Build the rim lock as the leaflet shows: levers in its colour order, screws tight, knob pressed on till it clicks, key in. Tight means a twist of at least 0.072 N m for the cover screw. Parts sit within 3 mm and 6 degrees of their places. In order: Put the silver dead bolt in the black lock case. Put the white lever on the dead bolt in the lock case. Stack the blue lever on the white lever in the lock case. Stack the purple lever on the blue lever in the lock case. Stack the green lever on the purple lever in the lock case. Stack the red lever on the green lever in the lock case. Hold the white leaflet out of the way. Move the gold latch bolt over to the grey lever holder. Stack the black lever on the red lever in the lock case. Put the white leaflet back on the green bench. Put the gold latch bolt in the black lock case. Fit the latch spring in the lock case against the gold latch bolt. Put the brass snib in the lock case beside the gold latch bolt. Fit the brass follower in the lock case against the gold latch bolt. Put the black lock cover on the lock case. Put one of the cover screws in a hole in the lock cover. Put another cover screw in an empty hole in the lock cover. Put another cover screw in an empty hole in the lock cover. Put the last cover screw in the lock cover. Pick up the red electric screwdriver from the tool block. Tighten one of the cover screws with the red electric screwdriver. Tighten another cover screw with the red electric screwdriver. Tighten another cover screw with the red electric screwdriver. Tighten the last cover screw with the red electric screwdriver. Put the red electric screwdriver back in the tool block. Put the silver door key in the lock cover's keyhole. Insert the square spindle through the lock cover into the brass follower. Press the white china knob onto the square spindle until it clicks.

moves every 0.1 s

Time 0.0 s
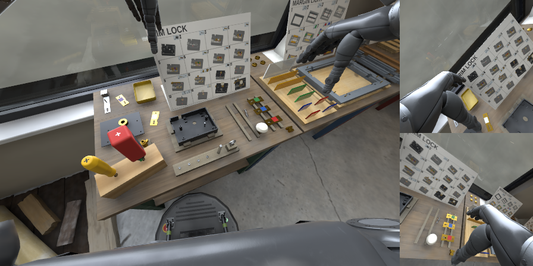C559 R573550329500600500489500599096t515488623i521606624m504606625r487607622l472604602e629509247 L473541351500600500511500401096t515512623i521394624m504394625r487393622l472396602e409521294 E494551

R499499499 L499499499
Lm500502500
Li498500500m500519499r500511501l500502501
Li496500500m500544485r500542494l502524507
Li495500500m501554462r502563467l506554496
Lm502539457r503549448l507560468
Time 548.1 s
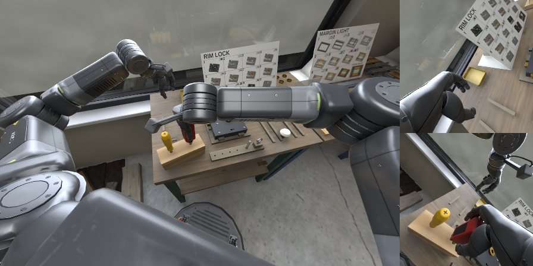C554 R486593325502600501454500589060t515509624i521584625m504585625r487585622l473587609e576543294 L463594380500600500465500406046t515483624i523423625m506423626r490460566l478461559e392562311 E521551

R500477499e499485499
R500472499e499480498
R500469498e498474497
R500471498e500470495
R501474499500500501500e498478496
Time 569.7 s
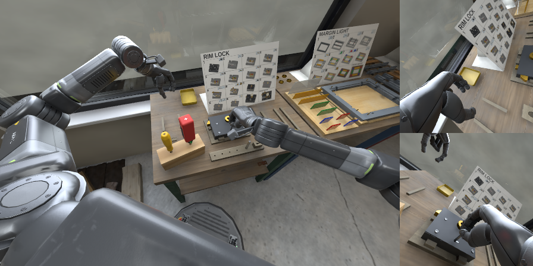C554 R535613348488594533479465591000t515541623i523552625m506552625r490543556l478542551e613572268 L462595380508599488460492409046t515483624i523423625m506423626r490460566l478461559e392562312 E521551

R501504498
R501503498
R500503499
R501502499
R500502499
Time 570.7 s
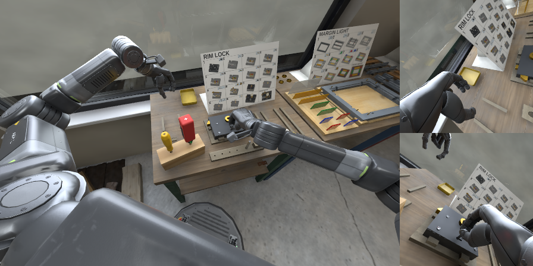C554 R535616348488594533479465591000t515541623i523552625m506552625r490543556l478542551e613574267 L462595380508599488460492409046t515483624i523423625m506423626r490460566l478461559e392562312 E521551

hold
hold
hold
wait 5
Rt501505499i500498500m500498499
Rt500501500i500499500m500499500
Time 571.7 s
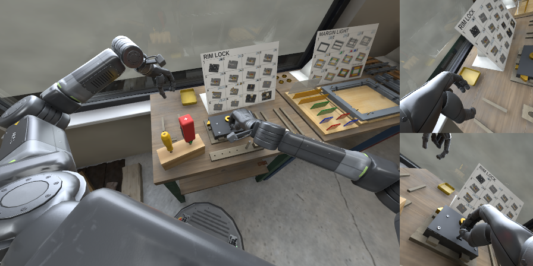C554 R535617348488594533479465591000t515541624i523553625m506552625r490543556l478542551e613574267 L462595380508599488460492409046t515483624i523423625m506423626r490460566l478461559e392562312 E521551

Rt500499500i500501500m500501500
Rt500498500m500502500
Rt500497500i500502500m500503500
Rt500497500i500503500m500503500
Rt500491500i500510500m500510500r500499504l500499501
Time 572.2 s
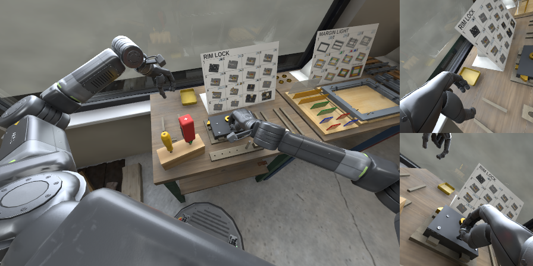C554 R535617348488594533479465591004t515537624i523556625m506556625r490543556l478542551e613574267 L462595380508599488460492409046t515483624i523423625m506423626r490460566l478461559e392562312 E521551

Rt500491500i500511500m500511500r500499503l501498505
Rt500492500r500498506l500499504
Rr500499504l500499502
Rl500500502
Rr500500502
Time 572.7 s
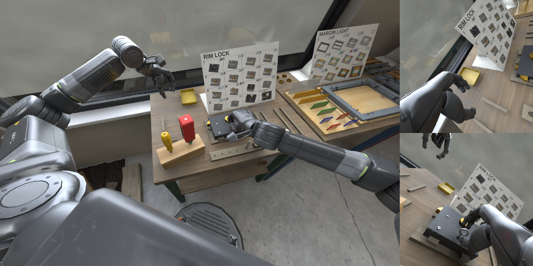C554 R535617348488594533479465591023t515528624i523566625m506566625r490541562l478540556e613574267 L462595380508599488460492409046t515483624i523423625m506423626r490460566l478461559e392562312 E521551

Rr500500502
Rr500500502l500500502
Rr500500502
hold
Rr500500501l501500501
hold
R500497498
R500493498l500499501
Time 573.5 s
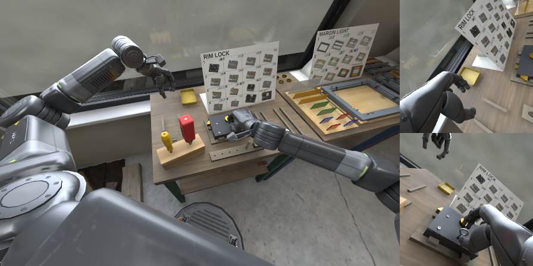C554 R535616348488594533479465591024t515527624i523566625m506566625r490541566l479540559e613574267 L462595380508599488460492409046t515483624i523423625m506423626r490460566l478461559e392562312 E521551

R501487499e502489503
R501481499499500500500
R500478500496500499500
R500479501490500497500
R499482502485500495500
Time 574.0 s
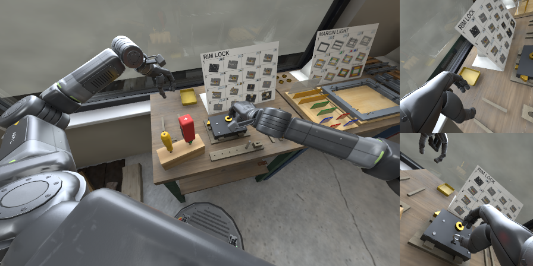C554 R535607349491597524478474594024t515527624i523566625m506566625r490541566l479539560e613565271 L462595380508599488460492409046t515483624i523423625m506423626r490460566l478461559e392562312 E521551

R499489502481500493500
R499494501482500493500
R499497500486499495500
R500498499492499498500
R501498499497500499500
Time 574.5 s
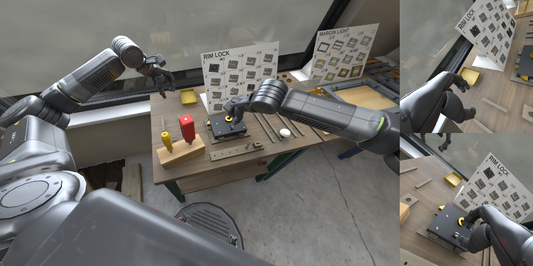C554 R535605348499600501476499597024t515527624i523566625m506566625r490541566l479539560e606554278 L462595380508599488460492409046t515483624i523423625m506423626r490460566l478461559e393562311 E521551

hold
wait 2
Rt500499501i500502501
Rt500491502i500512502m499493496
Rt500477502i497526502m499482478
Rt500467500i495531499m499480463
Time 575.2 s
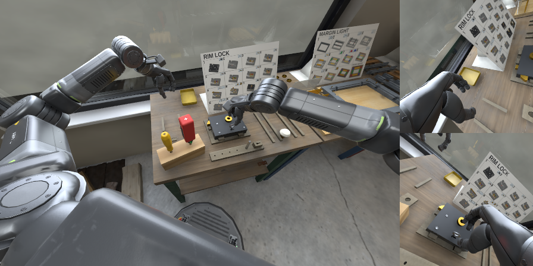C554 R535605349500600501477499597036t515517626i523580628m507556616r490541566l479539560e606554279 L462595380508599488460492409046t515483624i523423625m506423626r490460566l478461559e392562311 E521551

Rt500471497i495525496m499487460
Ri496515496m500496477
Rt500493498i496506498m501499489
Rm501500495
hold
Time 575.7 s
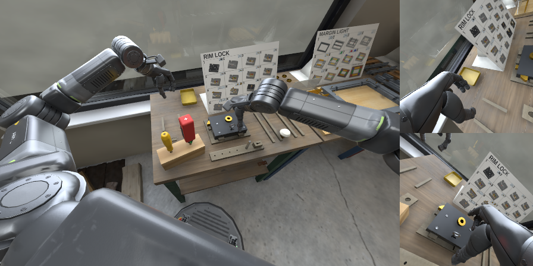C554 R535605348500600501477499597072t515488623i516606624m506544576r490541566l479539560e606554279 L462595380508599488460492409046t515483624i523423625m506423626r490460566l478461559e392562311 E521551

R501499497t500508502i499491502
R504499494t500514501i499489501
R509500488t500515501i500489501e510497492
R516501480t500510500i500489500e517497485
R521501473t500510500i500488500
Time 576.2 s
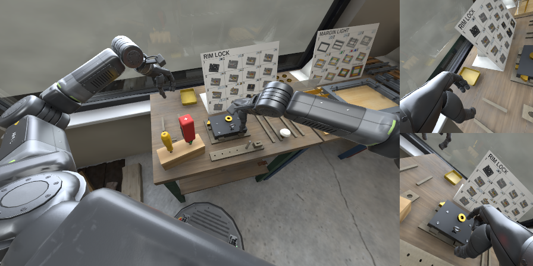C554 R538606344500600501477499597049t515504625i515591626m506544574r490541566l479539560e610553275 L462595380508599488460492409046t515483624i523423625m506423626r490460566l478461559e393562311 E521551

R526502467t500512500i500489500
R527504465t500511500i500489500
R522507470t500510500i500488500
R516510478t500509500i500488500
R510512487t500509500i500489500
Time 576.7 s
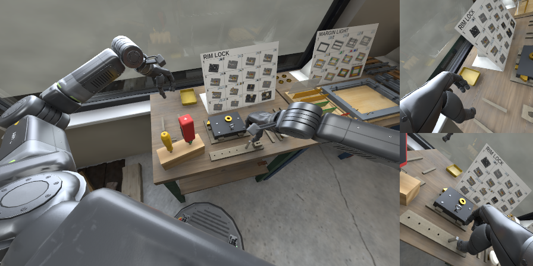C554 R549609330500600501477499597023t515520625i515571626m506544574r490541566l479539560e622556262 L462595380508599488460492409046t515483624i523423625m506423626r490460566l478461559e392562312 E521551

R505511494t500509500i500494500
R502508497t500504500i500496500
R501505498t500501499
Rt501505498i501494498m500500499l500500499
Rt500502500i500499500m499500500l501500500
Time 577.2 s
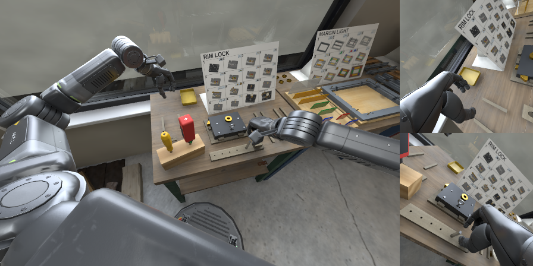C554 R551613328500600501477499597010t515528624i516563625m506544574r490541566l479539560e623558260 L462595380508599488460492409046t515483624i523423625m506423626r490460566l478461559e392562312 E521551

R500499499m500500501
Rm500500501
hold
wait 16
R501502499499499501500
R501505499498498501500
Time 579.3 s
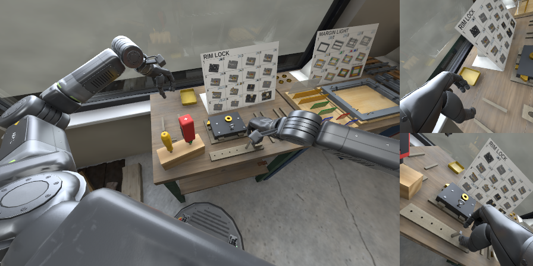C554 R551614328499600500476500597010t515529625i515564626m506544575r490541566l479539560e623558260 L462595380508599488460492409046t515483624i523423625m506423626r490460566l478461559e392562312 E521551

R501510499498498501500e499500501
R500513499
R501513499
R501510499
R501505499
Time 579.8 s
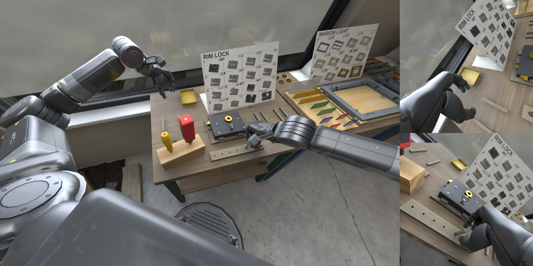C554 R551620328499600498474501597010t515529625i515564626m506544575r490541566l479539560e622560260 L462595380508599488460492409046t515483624i523423625m506423626r490460566l478461559e392562312 E521551

hold
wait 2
Rt500506500i500494500
hold
Rt500506500i501493500
Rt500505500i501493500
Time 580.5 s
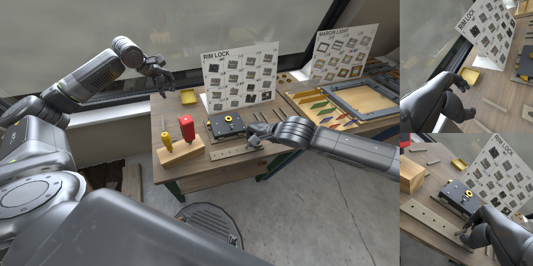C554 R551620328499600498474501597000t515535625i516557626m506544575r490541566l479539560e622560260 L462595380508599488460492409046t515483624i523423625m506423626r490460566l478461559e392562312 E521551

Rt500505500i501493500
Rt500502499i500496498
Rt500507497i501491496m500500498r500500499l500501499
Rt501514495i502489495m500500497r500500497l500500497
Rt502519494i502489495m500500497
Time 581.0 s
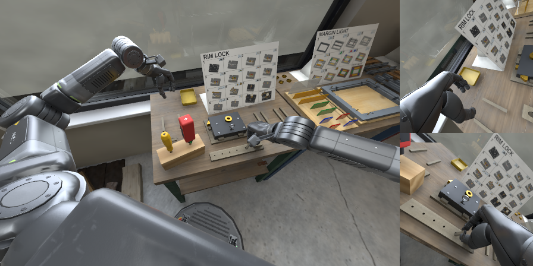C554 R551620328499600498474501597000t514534625i517551625m506544572r490541564l479539558e622560260 L462595380508599488460492409046t515483624i523423625m506423626r490460566l478461559e392562312 E521551

Rt503519493i502490495m500500497r500500497l501500497
Rt503517494m500500497r500500497
R500497499t503517494m500500497l501501498
R500494499t502515495i502486494m500500497r500500497l500500498
R500490499500499500500
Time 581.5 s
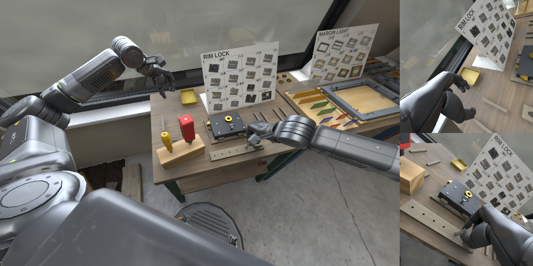C554 R551619328499600498474501597000t515537624i516555626m506544568r491540560l479539554e622560260 L462595380508599488460492409046t515483624i523423625m506423626r490460566l478461559e392562312 E521551

R501488498t502514495m500500497r500501497l500500498
R501486499
R500487499m500500497r499501498l500501498
R500487499
R500490498
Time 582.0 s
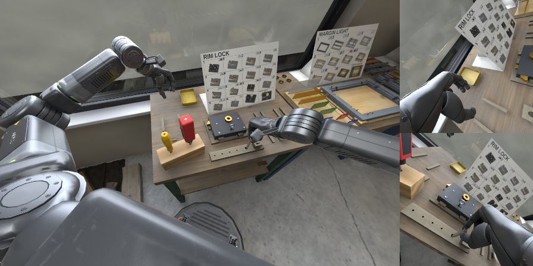C554 R551613328499600498474502596000t515537624i516555626m506544564r490542557l479540552e623557260 L462595380508599488460492409046t515483624i523423625m506423626r490460566l478461559e392562312 E521551

R501492499m500501498r500501499l500501499
R501495499
hold
hold
hold
R500499499
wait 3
R499493501
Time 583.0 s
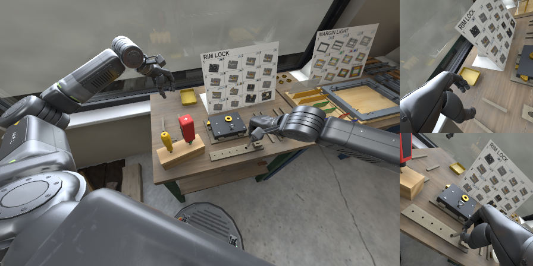C554 R551611328499600498474502596000t515537624i516555626m506545562r490542556l478541551e623556260 L462595380508599488460492409046t515483624i523423625m506423626r490460566l478461559e392562312 E521551

R498486504
R496474508500501500500
R494466512e493480512
R491460519501501500500e489477517
R488460524501502500500e484478521
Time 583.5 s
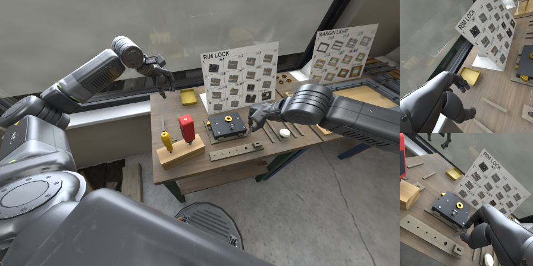C554 R548598334499600498475501597000t515537624i516555626m506545562r490542556l478541551e620549265 L462595380508599488460492409046t515483624i523423625m506423626r490460566l478461559e392562312 E521551

R485469531
R483479537501502500500
R481495541501503499500
R480506543t504514495r500501500l500501500 L501498499
R482516538501502500500
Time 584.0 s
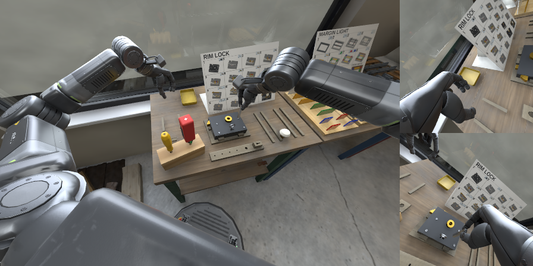C554 R539591354500600499478501598000t515537624i516555626m506545562r490543556l478541551e605545280 L462595380508599488460492409046t515483624i523423625m506423626r490460566l478461559e392562312 E521551

R486521530502502500500
R491522519
R495519511e489508507
R499515504501501500500
R500511500
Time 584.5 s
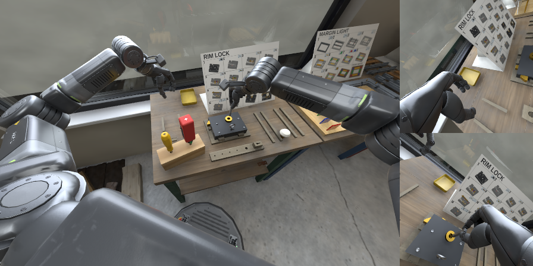C554 R534601364500600500480500598000t516537624i516555626m506545562r490543556l478542551e597550285 L462595380508599488460492409046t515483624i523423625m506423626r490460566l478461559e393562311 E521551

R501508499t501514495
R501504499
hold
R500500498
hold
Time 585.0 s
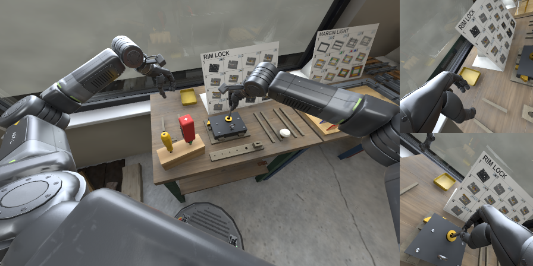C554 R534603364500600500481500598000t516537624i516555626m506545562r490543556l478542551e597551285 L462595380508599488460492409046t515483624i523423625m506423626r490460566l478461559e393562311 E521551

hold
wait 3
R501499499501500500500
R501501500503501501500
R501503499504501501500
R500504499
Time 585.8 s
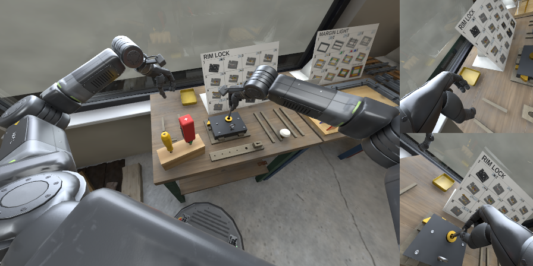C554 R534604364499600503482496598000t516537624i516555626m506545562r490543556l478542551e598553285 L462595380508599488460492409046t515483624i523423625m506423626r490460566l478461559e393562311 E521551

R500503499
R500502499
R501502499
R501502498
R501502498
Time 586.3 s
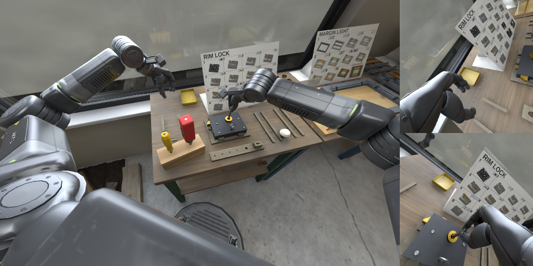C554 R534606364499600504482496598000t516537624i516555626m506545562r490543556l478542551e598554285 L462595380508599488460492409046t515483624i523423625m506423626r490460566l478461559e393562311 E521551

hold
R500500499
hold
hold
R501499499
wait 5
R501500498
